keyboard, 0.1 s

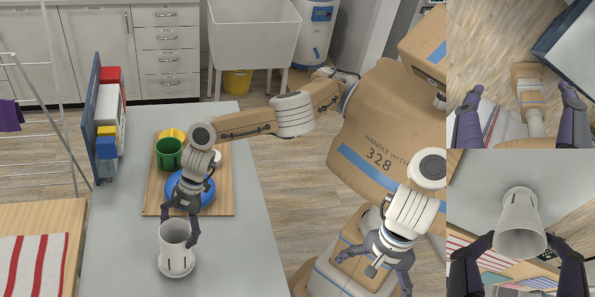R -92 875 615, -24 94 -26, 74 0 -67, 78, tips 0 -49 146, 0 46 147. L 334 741 415, 0 100 0, -74 0 67, 126, tips 0 75 146, 0 -74 147. Base. Camera 1911, 2 68 74, 100 -4 0

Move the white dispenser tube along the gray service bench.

R> d12 f2 w21 x14
